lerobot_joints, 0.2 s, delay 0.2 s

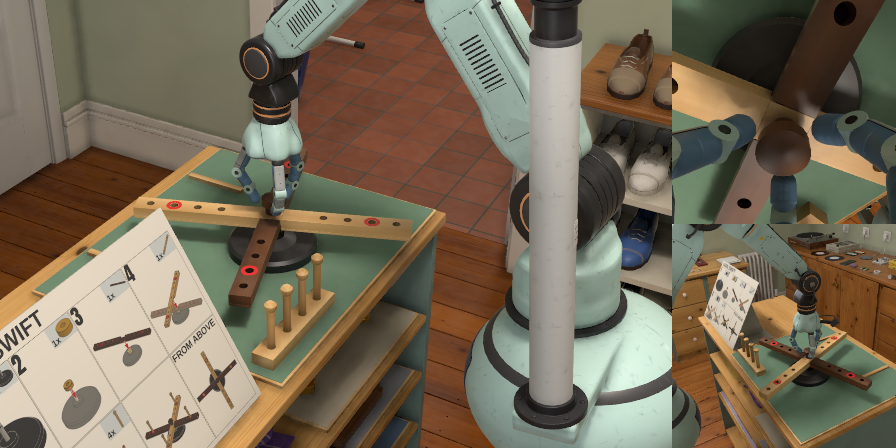R joints 7 25 105 2 42 158, 471 -57 957, 1 0 -100, -97 -24 -1, 41, tips 0 -29 146, 25 14 146, -24 14 146. Torso joints 291. Base. Camera -315 1208 1863, 39 -74 -54, -88 -48 2
{"j1.pos": 6.9, "j2.pos": 25.0, "j3.pos": 105.5, "j4.pos": 1.6, "j5.pos": 42.0, "j6.pos": 157.9, "grip.pos": 29, "thumb_x.pos": 0.0, "thumb_y.pos": -28.6, "thumb_z.pos": 146.2, "index_x.pos": 24.6, "index_y.pos": 14.2, "index_z.pos": 146.4, "middle_x.pos": -24.5, "middle_y.pos": 13.8, "middle_z.pos": 146.2, "t1.pos": 291.0, "forward.pos": 0.0, "left.pos": 0.0, "turn_left.pos": 0.0}

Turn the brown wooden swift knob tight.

{"j1.pos": 6.9, "j2.pos": 24.9, "j3.pos": 105.5, "j4.pos": 1.7, "j5.pos": 41.9, "j6.pos": 107.9, "grip.pos": 30, "thumb_x.pos": 0.0, "thumb_y.pos": -29.5, "thumb_z.pos": 146.2, "index_x.pos": 24.5, "index_y.pos": 14.0, "index_z.pos": 146.2, "middle_x.pos": -24.9, "middle_y.pos": 13.9, "middle_z.pos": 146.4, "t1.pos": 291.0, "forward.pos": -0.1, "left.pos": 0.1, "turn_left.pos": 0.0}
